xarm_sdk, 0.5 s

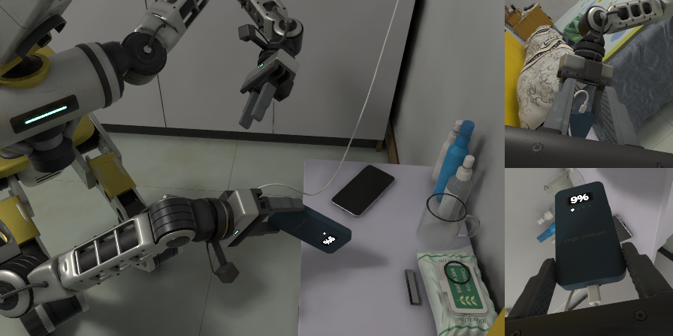R 480 237 159, 19 89 -41, -40 -31 -86, 68. L 346 276 276, 50 -83 -25, -66 -18 -73, 28. Camera 882 -153 788, -57 46 -68, 63 78 -1
right.set_servo_cartesian([479.5, 236.6, 159.3, -115.5, 17.1, -20.1])
right.set_gripper_position(524)
left.set_servo_cartesian([346.4, 276.1, 276.1, -108.6, -39.2, -136.9])
left.set_gripper_position(218)

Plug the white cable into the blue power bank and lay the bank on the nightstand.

right.set_servo_cartesian([488.2, 258.7, 133.9, -119.5, -10.1, -8.6])
right.set_gripper_position(445)
left.set_servo_cartesian([335.1, 276.9, 285.2, -108.6, -39.4, -137.2])
